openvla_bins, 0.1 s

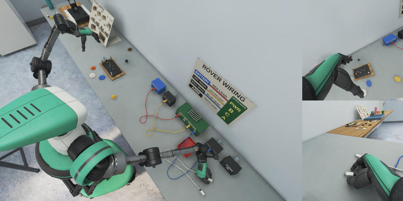R 373 508 989, 57 71 42, -56 70 -43, 13, tips 16 27 124, 16 67 125, 6 43 74, -10 41 66, -22 39 59. L -383 -354 984, -3 51 86, -66 63 -40, 96, tips 15 12 123, 21 -106 124, 4 -106 125, -13 -107 122, -28 -104 102. Base. Camera 1911, 3 -51 -86

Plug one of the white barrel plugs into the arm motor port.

128 128 128 128 128 128 34 128 128 128 128 128 128 128 128 128 128 128 128 128 128 128 128 128 128 128 128 128 255 128 128 128 128 128 128 128 128 128 128 128 128 128 128 128 128 128 128
